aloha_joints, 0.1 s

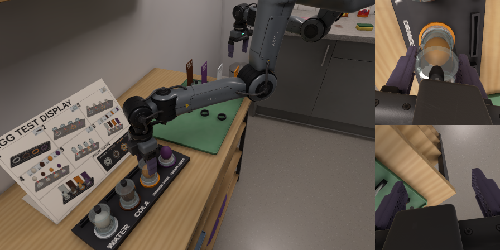R joints 17 -3 -11 80 -1 -97 12, 523 -148 152, 0 0 -100, 0 -100 0, 94. L joints -1 -1 70 94 12 -91 11, 151 622 97, 0 4 -100, 100 6 0, 57. Torso joints 667. Base. Camera -367 797 680, 65 -43 -63, -58 -81 -4
[-0.020, -0.017, 1.224, 1.639, 0.206, -1.582, 0.199, 0.60, 0.296, -0.060, -0.188, 1.398, -0.018, -1.699, 0.215, 1.00, 0.667, 0.000, 0.000, 0.000]

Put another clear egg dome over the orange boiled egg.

[-0.016, -0.012, 1.229, 1.631, 0.204, -1.589, 0.195, 0.54, 0.296, -0.061, -0.188, 1.398, -0.018, -1.699, 0.215, 1.00, 0.667, 0.000, 0.000, 0.000]
